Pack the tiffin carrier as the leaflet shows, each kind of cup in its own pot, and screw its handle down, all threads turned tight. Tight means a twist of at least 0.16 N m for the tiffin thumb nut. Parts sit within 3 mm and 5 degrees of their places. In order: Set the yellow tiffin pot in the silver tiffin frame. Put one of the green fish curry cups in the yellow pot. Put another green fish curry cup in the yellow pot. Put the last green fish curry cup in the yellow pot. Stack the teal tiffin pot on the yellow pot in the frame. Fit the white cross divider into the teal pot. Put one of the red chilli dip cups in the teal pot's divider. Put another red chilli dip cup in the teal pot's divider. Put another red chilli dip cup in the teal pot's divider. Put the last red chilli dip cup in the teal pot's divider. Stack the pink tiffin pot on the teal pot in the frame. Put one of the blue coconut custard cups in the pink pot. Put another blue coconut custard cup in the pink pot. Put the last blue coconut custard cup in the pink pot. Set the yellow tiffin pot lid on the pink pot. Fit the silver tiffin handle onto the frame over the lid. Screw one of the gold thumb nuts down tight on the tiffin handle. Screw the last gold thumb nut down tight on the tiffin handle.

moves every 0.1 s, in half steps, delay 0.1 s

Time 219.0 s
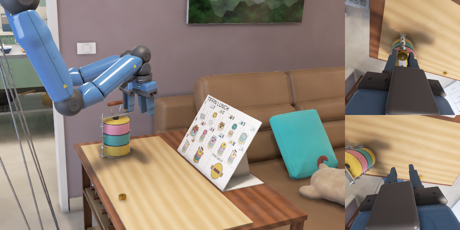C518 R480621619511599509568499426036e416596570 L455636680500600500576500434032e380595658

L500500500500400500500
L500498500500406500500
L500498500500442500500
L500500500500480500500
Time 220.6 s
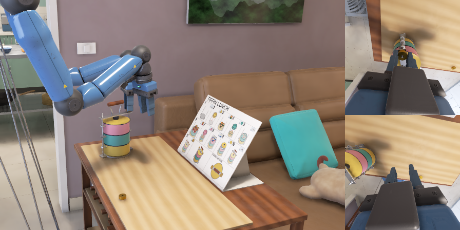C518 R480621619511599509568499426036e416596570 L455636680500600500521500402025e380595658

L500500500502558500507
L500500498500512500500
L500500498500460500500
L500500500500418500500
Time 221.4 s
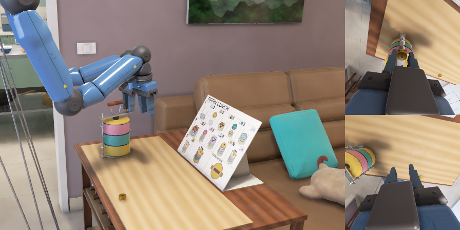C518 R480621619511599509568499426036e416596570 L455636680500600500575500434032e381595658

L500500500500400500500
L498498500500406500486
L500498500500442500500
L500500500500488500500
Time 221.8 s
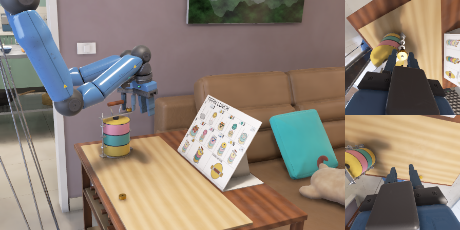C518 R480621619511599509568499426036e416596570 L455636680500600500600500491032e380595658

L500500500500540500500
L500500500500580500500
L500500500500598500500
L500500500500602500500
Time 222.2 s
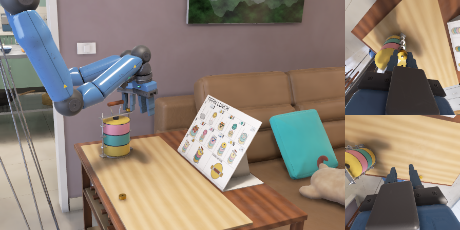C518 R480621619511599509568499426036e416596570 L455636680500600500583500445025e380595658

L500500500500602500504
L500500500500600500500
L500500500500602500500
L500500500502594500510
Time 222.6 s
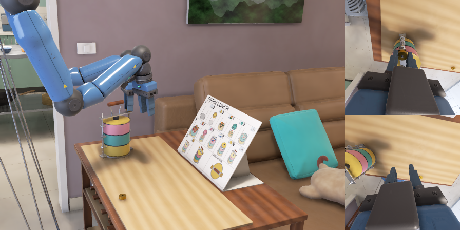C518 R480621619511599509568499426036e416596570 L455636680500600500521500402025e380595658

L500500500502558500507
L500500498500512500500
L500498498500460500500
L500498500500420500500
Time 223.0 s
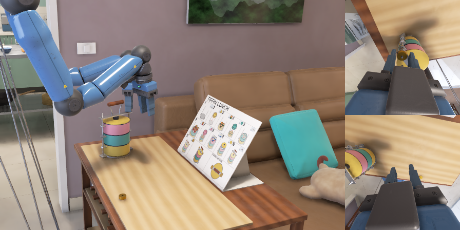C518 R480621619511599509568499426036e416596570 L455636680500600500509500400032e380595658

L500500500500402498500
L498500500498398498500
L498500500498398500500
L500500500500398500500
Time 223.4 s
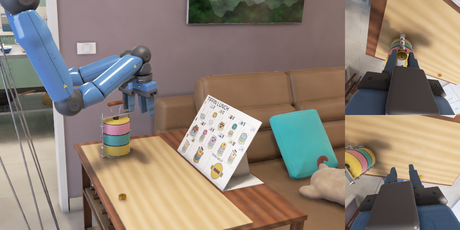C518 R480621619511599509568499426036e416596570 L455636680501600500575499434032e380596658

L500500500500398500500
L500498500498406500486
L500498500500442500500
L500500500500488500500
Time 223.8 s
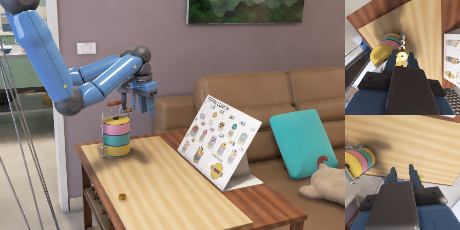C518 R480621619511599509568499426036e416596570 L455636680500600500600500492032e380595658

L500500500500542500500
L498500500500582500500
L500498500500598500500
L500498500500600500500
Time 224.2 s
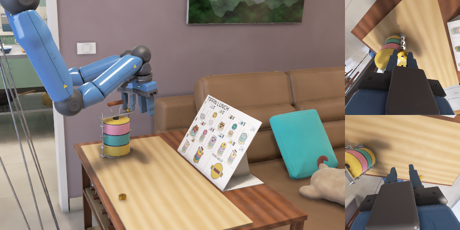C518 R480621619511599509568499426036e416596570 L455636680500600500578500437027e380595658

L500498500500602500500
L500498500502602500500
L500498500502600500500
L500498498500594500510
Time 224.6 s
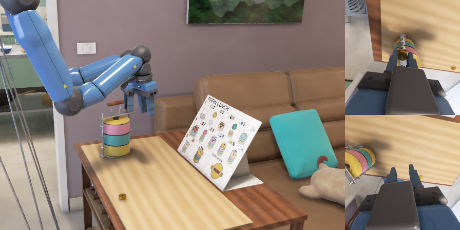C518 R480621619511599509568499426036e416596570 L455636680500600500513500401027e380595658

L500498498500558500505
L500500498500514500500
L500500500500462500500
L500500500500418500500
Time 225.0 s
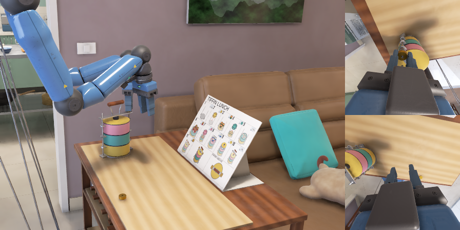C518 R480621620511599509568499426036e416596570 L455636680500600500517500402032e380595658

L500498500500400500500
L498498498500400500500
L498500500500400500500
L500500500500398500500
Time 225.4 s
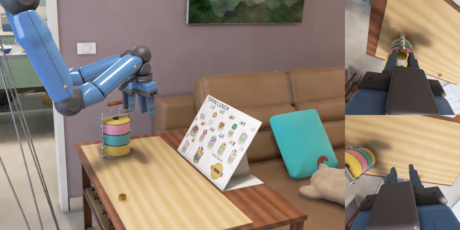C518 R480621619511599509568499426036e416596570 L455636680500600500575500434032e380595658

L500500500500398498500
L500500500500406498500
L500500500498442500500
L500498500498480500500
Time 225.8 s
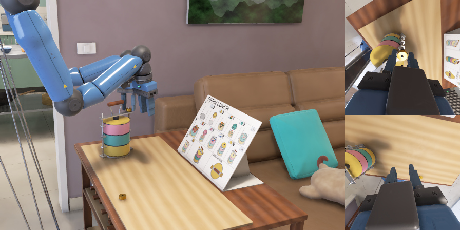C518 R480621619511599509568499426036e416596570 L455636680500600500600500491032e380595658

hold
L498500500
L498500500500506500500
L500500500502536500500
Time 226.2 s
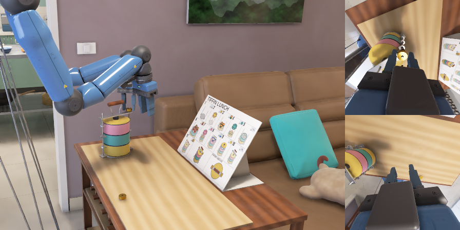C518 R480621619511599509568499426036e416596570 L455636680501600500600499491032e380595658

L500500502502564502468
L498502500500548502500
hold
L500500500500502500500
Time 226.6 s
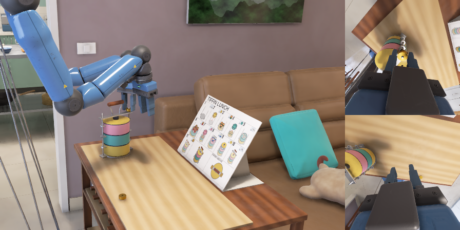C518 R480621619511599509568499426036e416596570 L455637680500600500592500461027e380595658

hold
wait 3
L500498500500502500500
L500498500500514500500
L500498500500528500500
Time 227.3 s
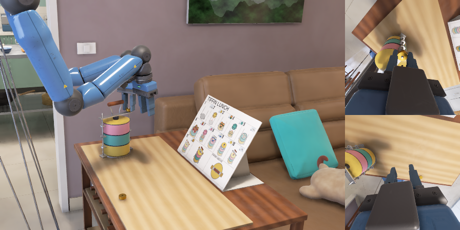C518 R480621619511599509568499426036e416596570 L455637680500600500590500457027e381595658

L500500500500536500500
L498500500500536500500
L498500500500532500500
L498500500500530500500
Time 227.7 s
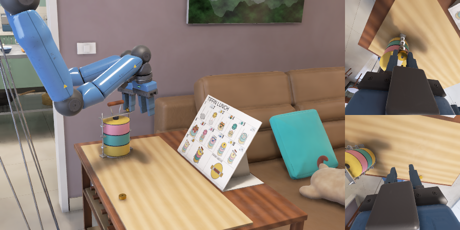C518 R480621619511599509568499426036e416596570 L455637680500600500576500435026e380595658

L500500500500520500500
hold
hold
L500498500500516500500
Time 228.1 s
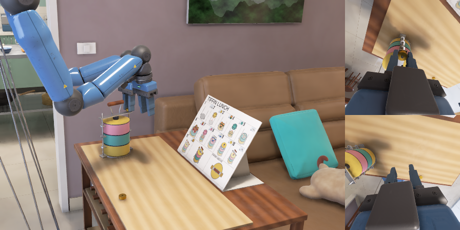C518 R480621619511599509568499426036e416596570 L455637680500600500571500429025e381595658

L500498500500532500500
L498498500500538500500
L498498500500538500500
L498498500500538500500
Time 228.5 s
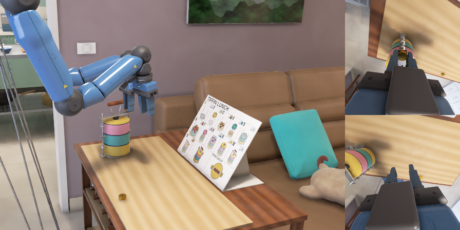C518 R480621619511599509568499426036e416596570 L455637680500600500551500414025e380595658

L498498500500538500500
L500500500500538500500
L500500500500534500500
L500500500500522500500
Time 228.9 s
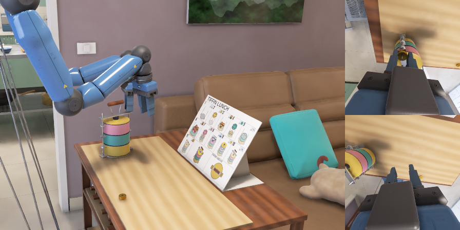C518 R480621619511599509568499426036e416596570 L455636680500600500527500404027e380595658

L500500500502510500500
hold
L498500500500502500500
hold
hold
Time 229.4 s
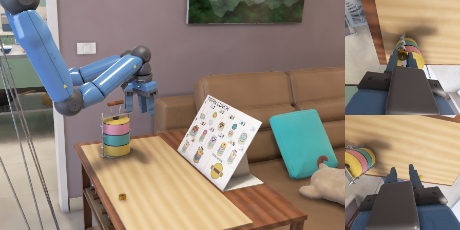C518 R480621619511599509568499426036e416596570 L455636680500600500522500403027e380595658

L500500500500502502510
L500500500500502502505
hold
hold
hold
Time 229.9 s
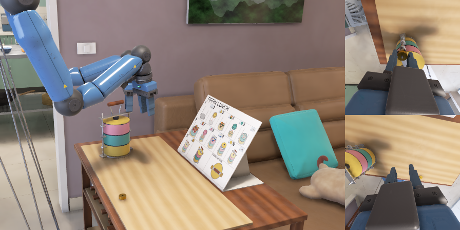C518 R480621619511599509568499426036e416596570 L455637680499600500522500402036e381595658

hold
hold
L498498500
hold
hold
